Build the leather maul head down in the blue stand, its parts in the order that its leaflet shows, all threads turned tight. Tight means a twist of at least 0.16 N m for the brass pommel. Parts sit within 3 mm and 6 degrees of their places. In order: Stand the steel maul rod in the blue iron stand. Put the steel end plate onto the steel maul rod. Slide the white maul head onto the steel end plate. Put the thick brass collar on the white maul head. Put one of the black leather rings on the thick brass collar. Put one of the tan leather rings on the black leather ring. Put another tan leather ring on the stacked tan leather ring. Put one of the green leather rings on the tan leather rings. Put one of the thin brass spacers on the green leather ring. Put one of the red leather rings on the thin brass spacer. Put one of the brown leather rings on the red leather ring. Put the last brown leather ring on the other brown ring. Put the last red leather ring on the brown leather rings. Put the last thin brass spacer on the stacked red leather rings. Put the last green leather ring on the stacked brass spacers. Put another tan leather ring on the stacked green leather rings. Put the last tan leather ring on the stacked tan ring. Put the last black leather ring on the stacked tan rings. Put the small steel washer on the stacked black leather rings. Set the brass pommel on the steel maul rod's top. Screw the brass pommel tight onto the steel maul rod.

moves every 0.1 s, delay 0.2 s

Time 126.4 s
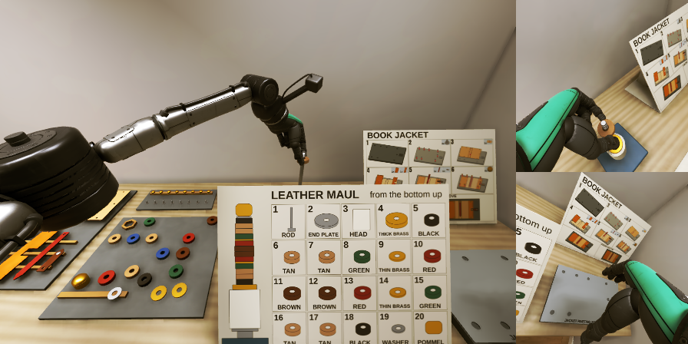C530 R609554299499600500532500595096t515488623i521606624m504606625r487607622l472604602e622534198 L529559373540590485464500407017t515476624i515435625m507455563r490457556l478458551e436534302

L500541499e496518500
L500534499e498515500
L500521500500500499500t500493499i500505499m500500501r500500501e498510500
L500510499m500501502r500501501l501500501
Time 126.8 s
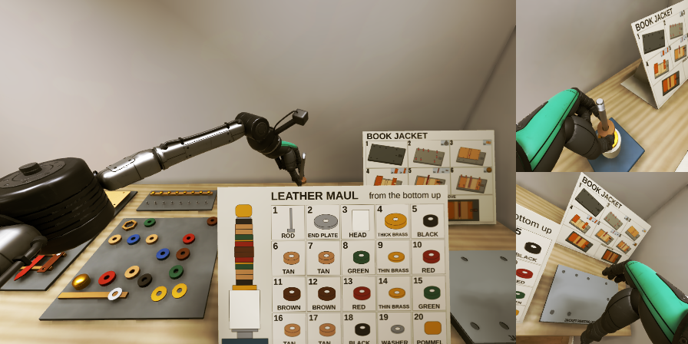C529 R609554300499600500533500595096t515488623i521606624m504606625r487607622l472604602e622534198 L528577373543589483464499407017t515476624i515434625m507455563r490457556l478458551e434543302

L500503499t500495499i500504499r500501502l501501502
Lt500496500i501505499m500501503r500501502l501501502
Lm500500503r500501503l500501502
L500500500t501497499i501504499m500500502r500500501l500500501
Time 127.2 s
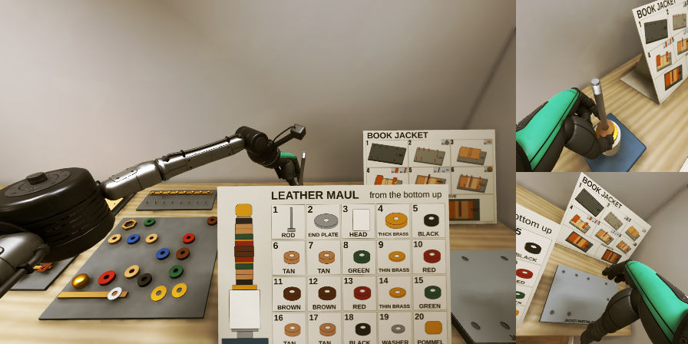C530 R609554299499600500533500595096t515488623i521606624m504606625r487607622l472604602e622534198 L528581373544588483464500407016t515476624i515433626m507456564r490458557l479459552e434544302

Lt500499500i500501500m500500499r500500499l500500499
Lt500500499i500499500m500500498
Lt500501500i500498500
Lt500502500i500498500
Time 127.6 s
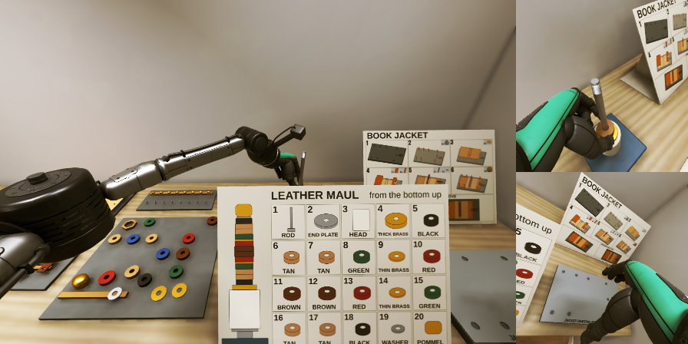C530 R609554299499600500533500595096t515488623i521606624m504606625r487607622l472604602e622534198 L528581373544588483464500407017t515477624i515433626m507456566r490458558l478460553e434544302

Lt500503500i500498500
Lt500504500i500494500m500500502r500500501l500500501
L500499500t500502500i500495500m500501505r500500502l501502502
Lm500500506r500503504l501501505
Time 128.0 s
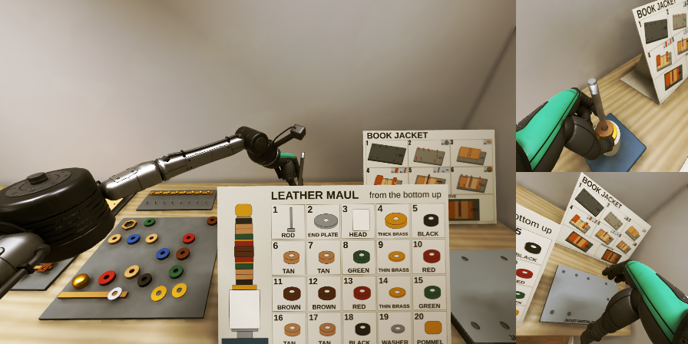C530 R609554299499600500532500595096t515488623i521606624m504606625r487607622l472604602e622534198 L529581373544588483464500407021t515479624i515430626m507456565r490458558l478460552e434544302

Li500500499m500500506r500501505
Li500501500m500500504r500500504l500500503
Lm500500503r500499503l500500502
L498498500r500500502l500500502
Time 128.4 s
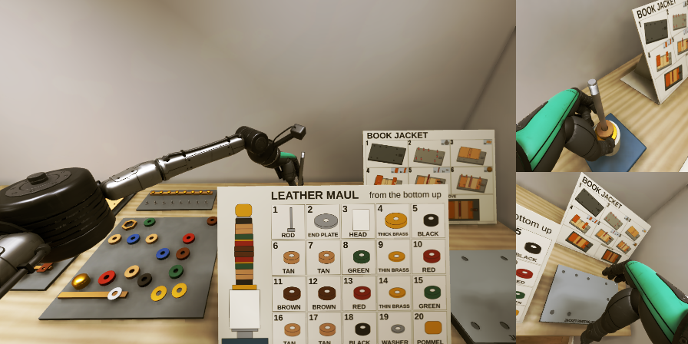C530 R609554299499600500532500595096t515488623i521606624m504606625r487607622l472604602e622534198 L529581373544588483464500407024t515481624i515426625m507457571r490460562l479461557e434544302

L488494504r500500502
L475490508
L461491507501501501500
L452495502501502502500
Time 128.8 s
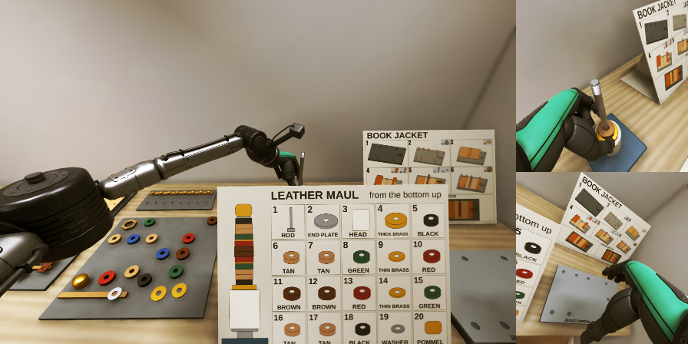C530 R609554299499600500532500595096t515488623i521606624m504606625r487607622l472604602e622534198 L527580373544588483464500407024t515481624i515426626m507457574r490460565l479461559e433543302

L447502495501502504500e460499488
L447508490502503505500e458500485
L447510488502503505500e459502482
L447512487501503505500e461504480
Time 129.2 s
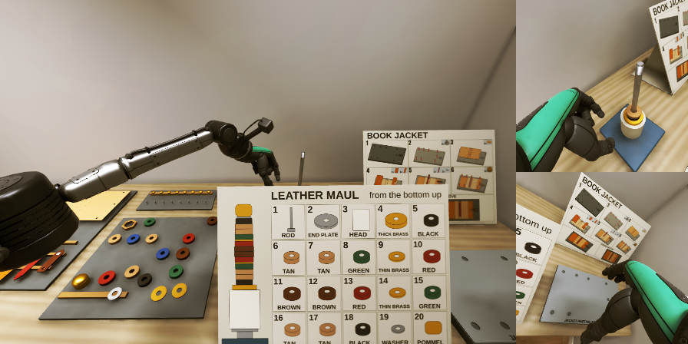C530 R609554299499600500532500595096t515488623i521606624m504606625r487607622l472604602e622534198 L508578374541590483462500407024t515481624i515426626m507457574r490459566l479461559e419544299

L447510487502504505500e464503479
L448512487502504505500e466504477
L448510488502503505500e469502476
L448510487502503505500e471502475
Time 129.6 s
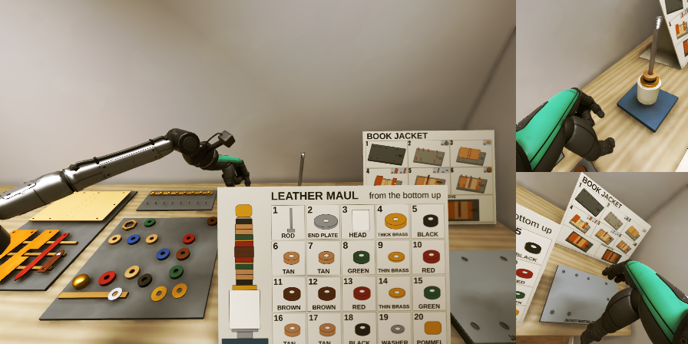C530 R609554300499600500533500595096t515488623i521606624m504606625r487607622l472604602e622534198 L485583370534593485458501409024t515481624i515426626m507457574r490459566l479461559e402545291

L447510487502504505500e473502474
L447511487501503504500e476502474
L448511488501503504500e479501475
L448513488501503504500e480500473
